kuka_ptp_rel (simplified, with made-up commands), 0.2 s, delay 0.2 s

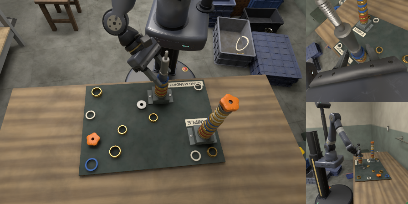R joints 24 33 110 -120 -61 -138, 438 15 154, 26 71 -65, 94 -34 1, 54. Torso joints 510. Base. Camera 820 31 674, -47 -5 -88, -18 98 4

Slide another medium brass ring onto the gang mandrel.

PTP_REL {A1 3.37, A2 2.08, A3 -4.63, A4 -1.72, A5 -1.97, A6 1.94}
